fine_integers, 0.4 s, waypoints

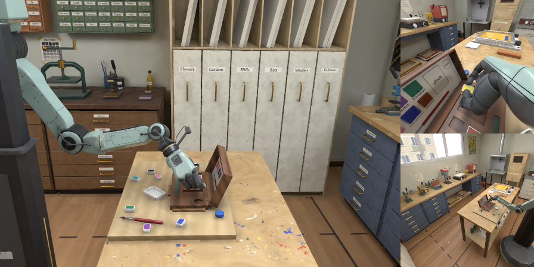R -79 -717 86, 10 -55 -83, -98 -18 0, 8, tips 22 37 128, 24 73 130, 8 54 76, -14 51 68. Base. Camera -1185 -665 713, 94 -4 -35, -3 -100 1
-7857,-71672,8567,20627,-17236,6297,753,2216,3684,12833,2394,7277,13004,807,5417,7607,-1354,5055,6772,0,0,0

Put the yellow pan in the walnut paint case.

2170,-71005,8567,19715,-18127,5989,0,2230,4027,12680,2414,6898,12851,809,5442,7610,-1351,5064,6750,-34,1,4
